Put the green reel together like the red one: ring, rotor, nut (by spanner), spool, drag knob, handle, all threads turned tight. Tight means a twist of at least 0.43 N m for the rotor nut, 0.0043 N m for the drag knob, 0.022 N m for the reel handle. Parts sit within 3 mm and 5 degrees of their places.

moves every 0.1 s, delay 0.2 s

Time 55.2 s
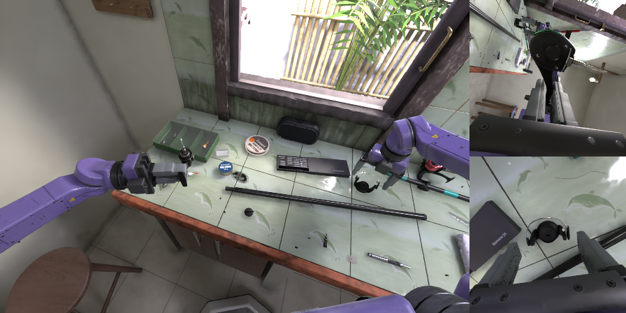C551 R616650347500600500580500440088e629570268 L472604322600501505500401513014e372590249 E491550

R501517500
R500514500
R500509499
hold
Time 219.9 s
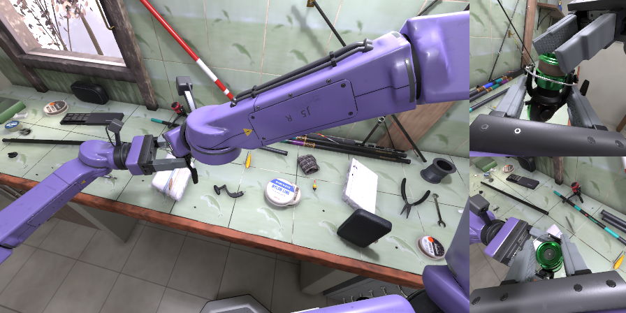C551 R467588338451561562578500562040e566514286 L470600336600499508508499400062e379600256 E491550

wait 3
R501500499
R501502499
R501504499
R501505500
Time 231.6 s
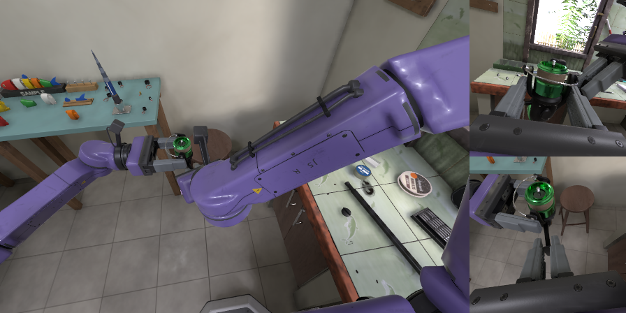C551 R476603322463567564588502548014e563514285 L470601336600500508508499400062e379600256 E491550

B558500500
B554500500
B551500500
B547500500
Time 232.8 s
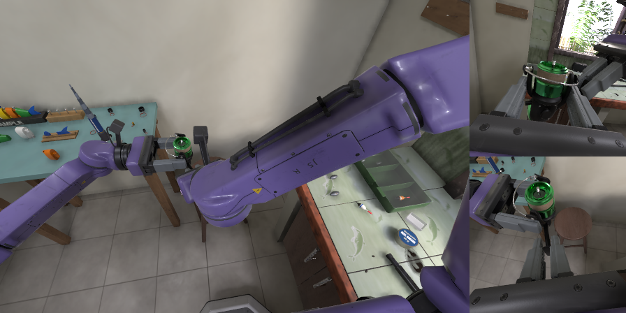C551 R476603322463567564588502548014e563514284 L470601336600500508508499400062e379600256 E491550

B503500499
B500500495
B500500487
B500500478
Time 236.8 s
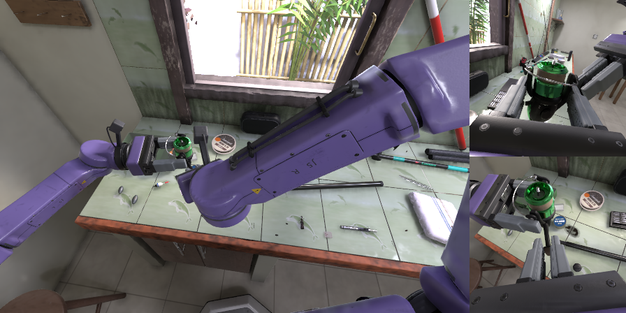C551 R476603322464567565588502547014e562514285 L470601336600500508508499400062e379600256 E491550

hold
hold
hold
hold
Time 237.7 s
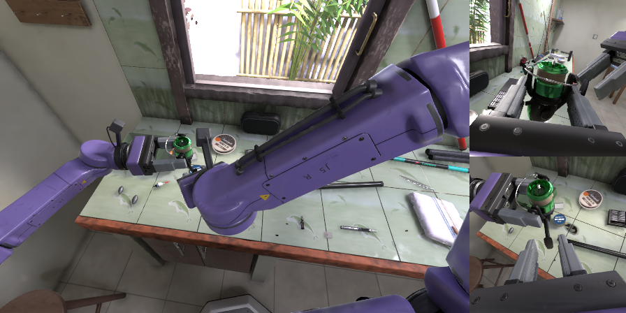C551 R479600317464567565588501548034e565512283 L471601336600500508508499400062e379600256 E491550

R528527496495482478490e521511511 L482496498
R527544508492475471500 L471494497
R523550513491471469500 L464493495
R514551517490469471500 L459492493
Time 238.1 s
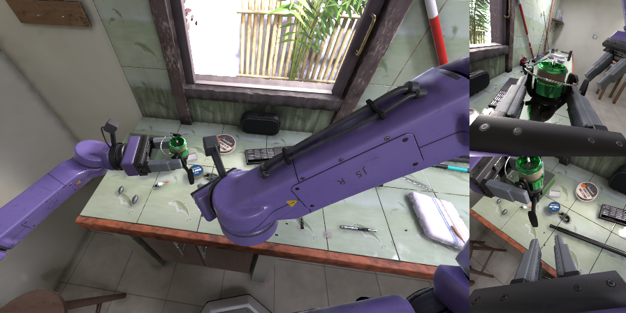C551 R488606312469578555576486563024e574514283 L465600335600501508508499400062e377598254 E491550

R509551518489468473500 L458492492
R504551520488467476500 L459491494
R502551519487465478500 L461492494500501499500
R501552516486464480500 L466493495
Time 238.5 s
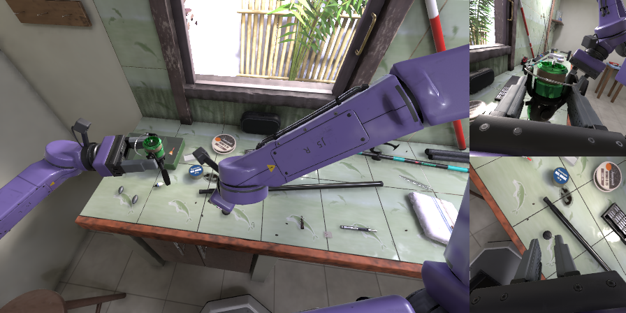C551 R493622318480591536544476586024e571519291 L452598333600500509509499400062e374595249 E491550

R502552512485463482500 L471494495
R502549507485465485500 L478494496
R502545503486470489500 L483495497
R502537500491480494500 L490497498
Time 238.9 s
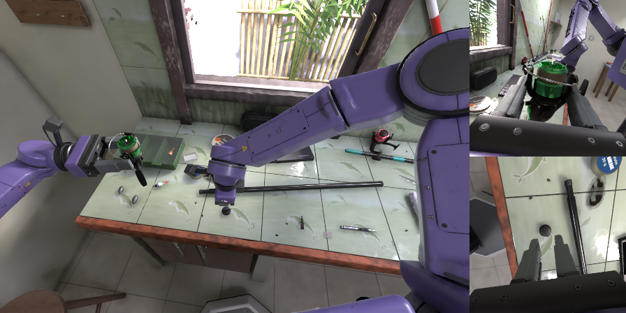C551 R493641324493599511497488599024e563533304 L440595331600500508508499400062e371592244 E491550

R501528499
R501516500
hold
hold
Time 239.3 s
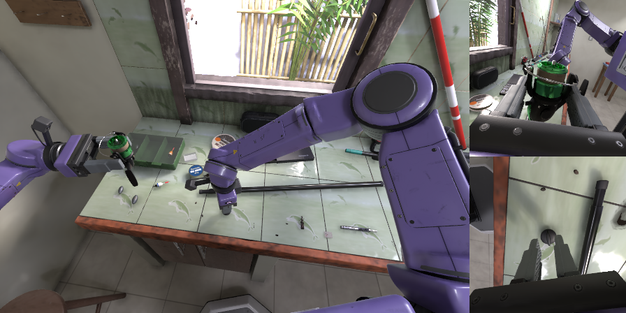C551 R494655324500600500474500597024e557546310 L436595331600500508508499400062e371590243 E491550

hold
R500505500500503499500
R501511500500505499500
R501514500500505499500
R501512500
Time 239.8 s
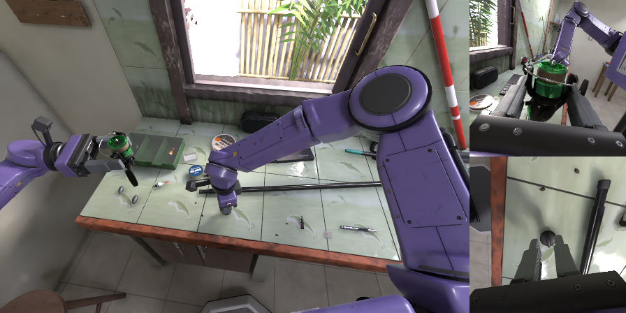C551 R494656324500600500476500597024e556548311 L436595331600500508508499400062e371591243 E491550

hold
R500503500
hold
R500500500500500501497
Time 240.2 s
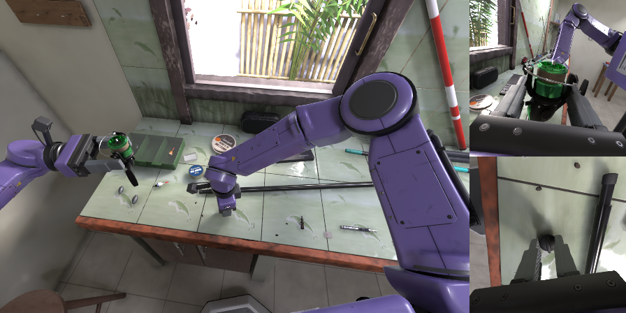C551 R494660324501600500479500598024e555550311 L436595331600500508508499400062e371591243 E491550

hold
R501500500500500500497
hold
R500500500500500500497
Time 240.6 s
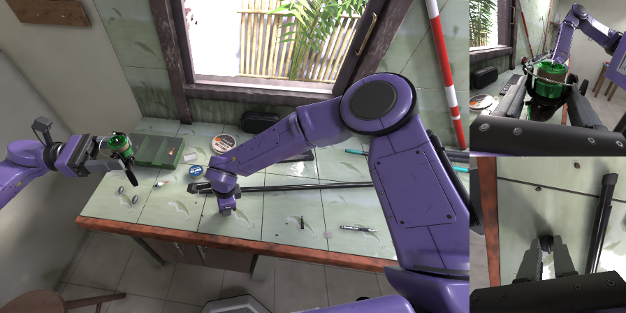C551 R494660324500600500479500598021e555550312 L436595331600500508508499400062e371591243 E491550

hold
R500499500500500500497
hold
R500500500500500500497
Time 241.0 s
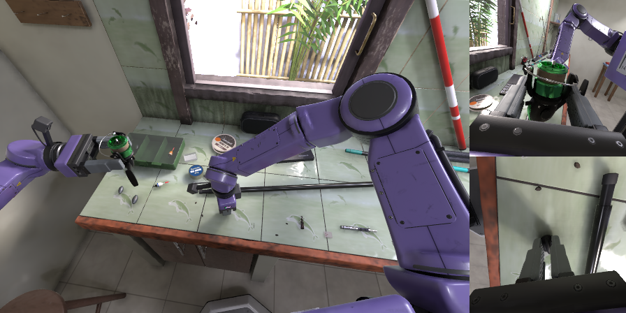C551 R494661324500600500479500598015e555550312 L436595331600500508508499400062e371591243 E491550

hold
R500500499500500500497
hold
hold
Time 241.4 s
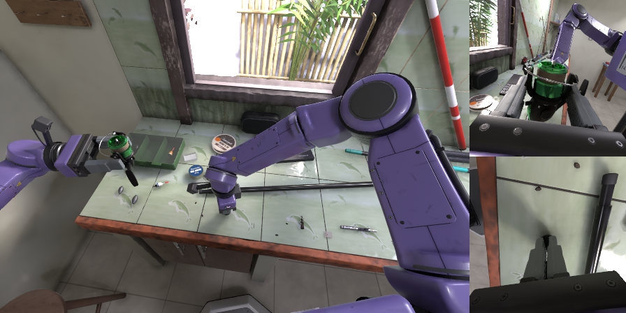C551 R494661324500600500479500598007e555550312 L436595331600500508508499400062e371591243 E491550

hold
hold
R500500500500500500506
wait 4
R501486500e502489496
R501470500
R500454501500497500500
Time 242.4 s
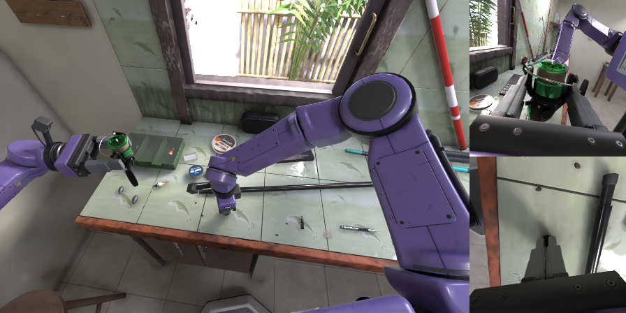C551 R494661324500600500479500598006e555550312 L436595331600500508508499400062e371591243 E491550

R499446500500494500500
R498441502500492500500
R497440504500492500500 L503500500
R495440506499492500500 L512501502
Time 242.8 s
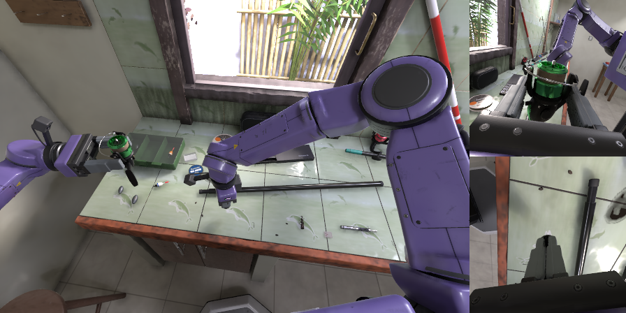C551 R494644325500600500475500597006e561539307 L436594331600500508508499400062e371591243 E491550

R494441508500491499500e505477485 L524503504
R493441510500491499500e501479486 L537505506
R491442512500491500500e498481486 L547506507
R491443512499492500500 L551507508
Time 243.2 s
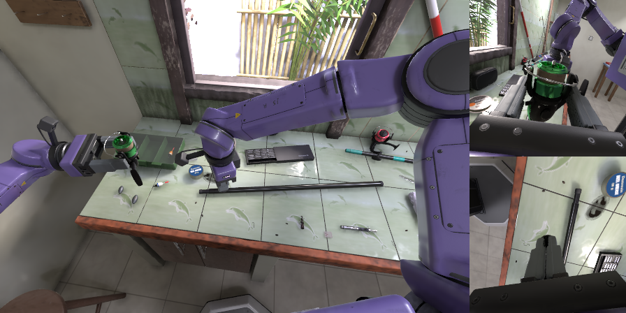C551 R492624327500600500466500594006e564532303 L440595332600500508508499400062e371591245 E491550

R490443513500492500500 L551506508
R490442513500492500500 L544505507
R489442513500492500500 L537504505
R487443512500492500500 L529504504
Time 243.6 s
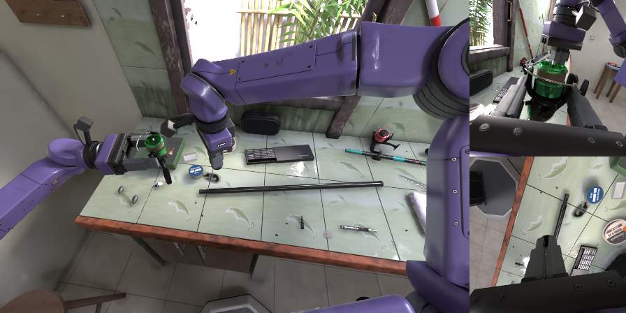C551 R489603331500600500456500590006e563526298 L457598334600500507507499400062e375596251 E491550

R482447511500491500500 L523503503
R471460507500491500500 L514501502
R461477502500492500500
R461499498501493500500
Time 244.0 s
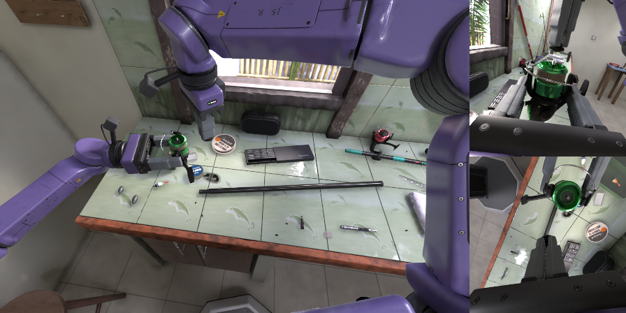C551 R484582336500600500447500585006e557522295 L469599336600500507507499400062e378599256 E491550

R468515497501495500500
R481522498501497500500
R492521499e493506503
R499514500e499502502
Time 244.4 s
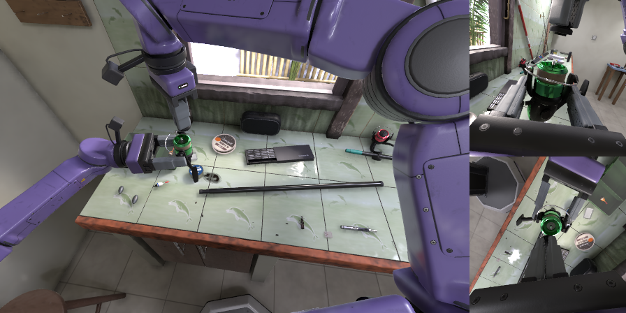C551 R471579336501600500439500579006e545525295 L471599336600500508508499400062e379599257 E491550

Re500500501
hold
L500500499
hold
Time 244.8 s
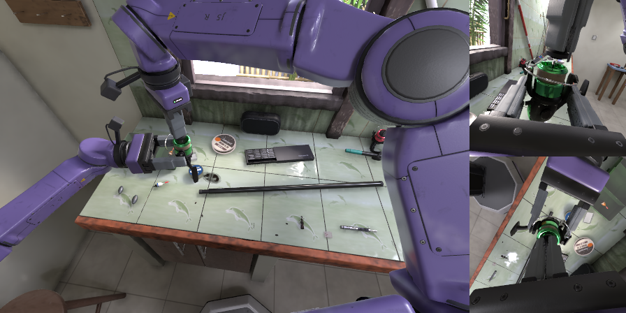C551 R469584336500600501438500579006e543526296 L471599336600500508508499400062e379599257 E491550

hold
R500500499
hold
R500501500500499500500
R501502501
R501504501
R501504500
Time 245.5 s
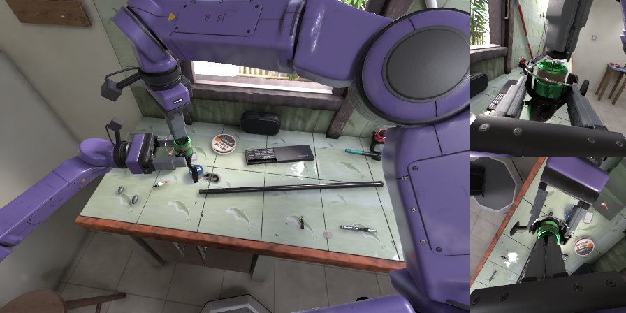C551 R469585336500600501438500578006e543526296 L471600336600500508508499400062e379599257 E491550

R500504499
R500504499
R500504500
R500504500
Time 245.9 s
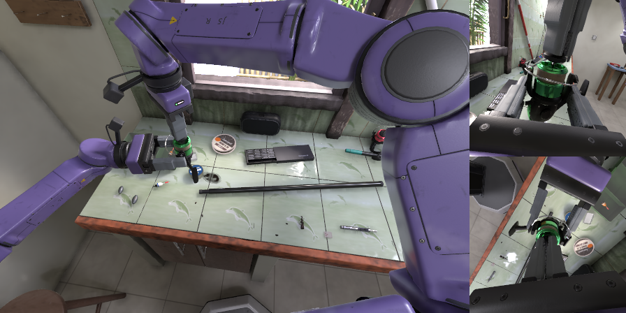C551 R469586336500600501438500578006e543527296 L471600336600500508508499400062e379599257 E491550

R500504500
R500505500
R500505500
hold
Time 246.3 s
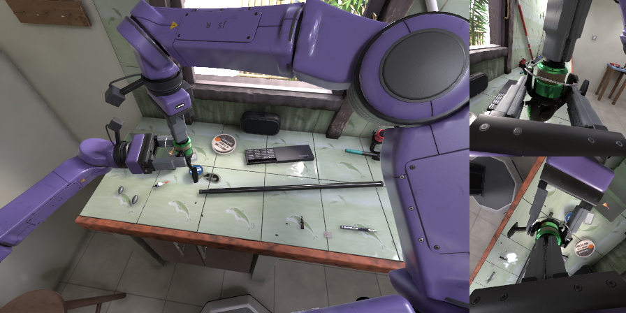C551 R469588336500600501438500578006e543527297 L471600336600500508508499400062e379599257 E491550

R501499500 L500499500
hold
hold
hold
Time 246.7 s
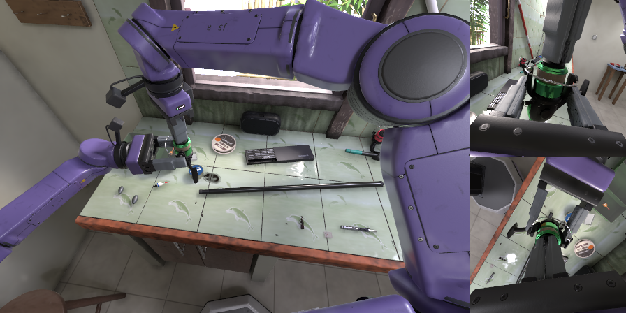C551 R469588336500600501438500578006e543528297 L470600336600500508508499400062e379599256 E491550

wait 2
R501500500500523500490
R502501500500546500500
R502500500500562500500 L500499499
R501500500500565500500e497494493
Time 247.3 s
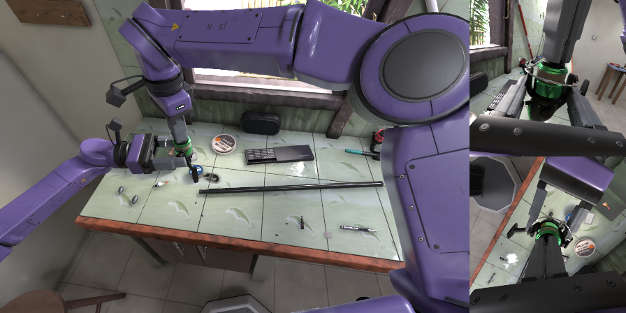C551 R469588336500600501443499582005e543528297 L471600336600500508508499400062e379599257 E491550

R501500500500566500500
R501500500501566500500
R501500500501566499500
R501500500501565499500e493493491
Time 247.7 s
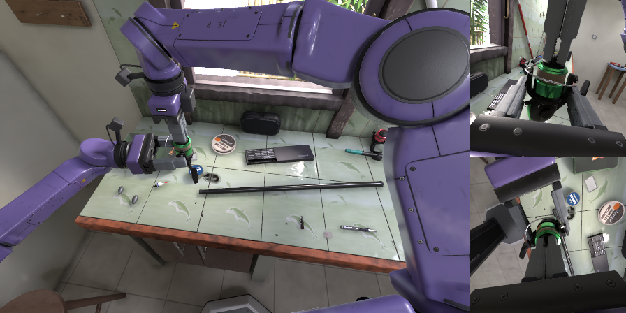C551 R469588336499600499518501598005e542526295 L471600336600500508508499400062e379599257 E491550

R500500500500565499500
R500500500501566500500
R500500500501566500500e493492489
R501500500501565499500
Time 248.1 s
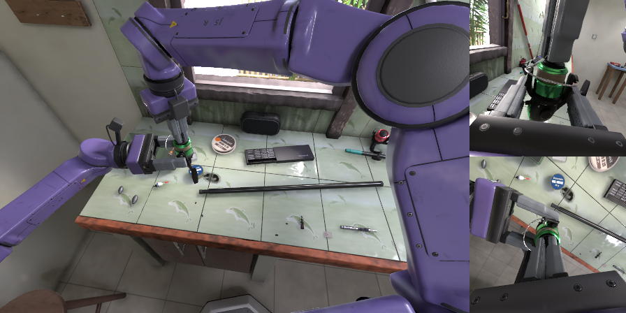C551 R469588336500600499584501553005e541524293 L471600336600500508508500400062e379599257 E491550

R501500499500565499500 L500499500
R501500499500565499500
R500500500501565499500
R500500500501565499500e494497493
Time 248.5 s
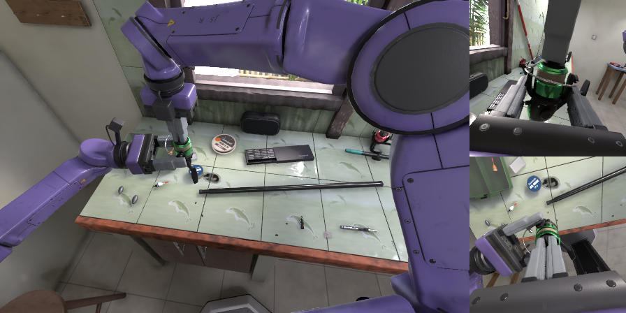C551 R469588336499600500596500474005e538522289 L471600336600499508508500400062e379600257 E491550

R500500499500565499500e498499498
R501500499500565500500
R501500500500565500500e500500500
R501500500500565500500
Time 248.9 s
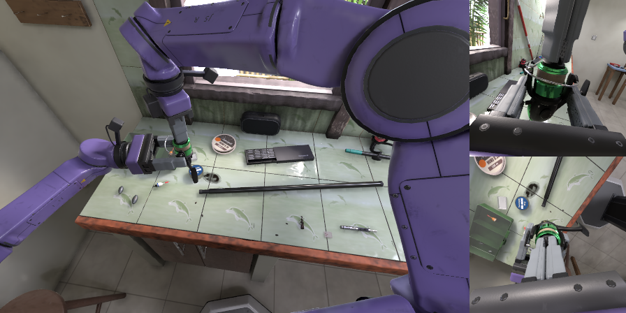C551 R469588336500600500546500411005e536521287 L470600336600499508508499400062e379600257 E491550

R500500500500565500500
R500500500501561499500
R500500500501542499500e496498496
R500500500501520500533
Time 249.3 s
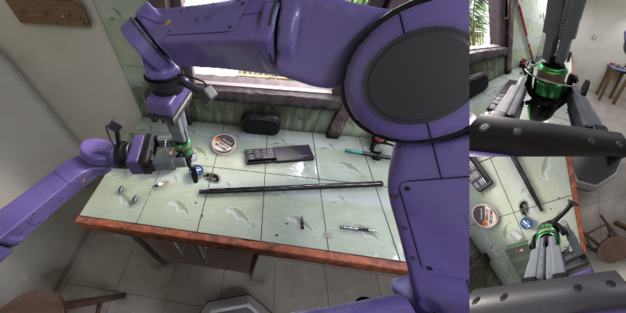C551 R469588336499600499466499406005e536520286 L470600336600500508508499400062e379600256 E491550

hold
hold
R501500500500500500500
R500499499500497500500
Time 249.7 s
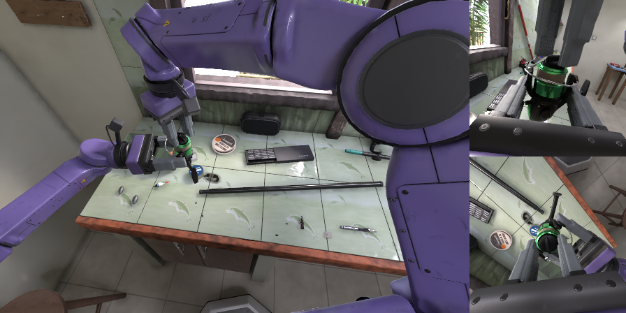C551 R469589336500600500435500424038e535520285 L470600336600500508508499400062e379600257 E491550

R500499499500479500500
R500498499500459500500
R501499500500446499500
R501499500500442500500
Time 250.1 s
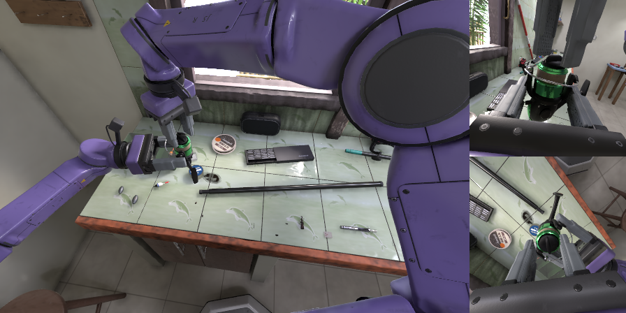C551 R469588336500600500440500420038e536520286 L471600336600500508508499400062e379600257 E491550

R500500500500441500500
R500500500500441500500e506505507
R500500500501441500500
R500499500500441500500
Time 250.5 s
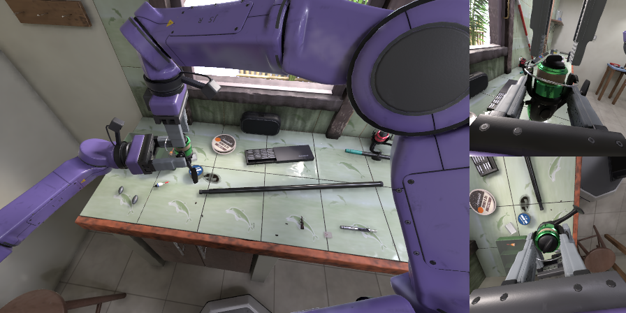C551 R469588336500600500507500400038e539522290 L470600336600500508508499400062e379600256 E491550

R500499499500441500500
R500500500500441500500
R500500499500441500500
R500500500500441500500
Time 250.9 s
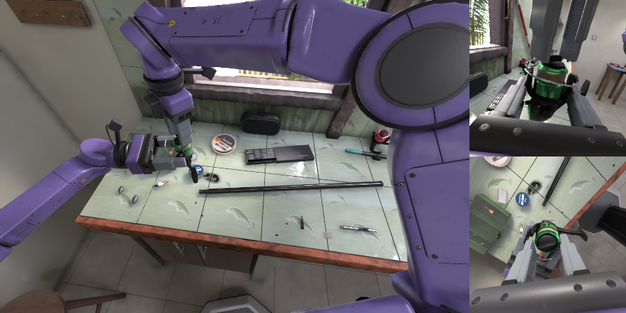C551 R469588336500600500573500432038e541524293 L470600336600500508508499400062e379599257 E491550

R500500500500441500500e503503504
R500500500500445500500
R500499500501462500500
hold
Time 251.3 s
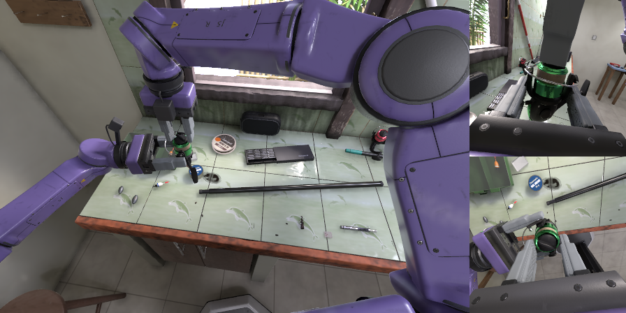C551 R469588336500600500600500499038e542526295 L470600336600500508508499400062e379599257 E491550

R501500499500495500500
R501500499500499500468
hold
R500500500
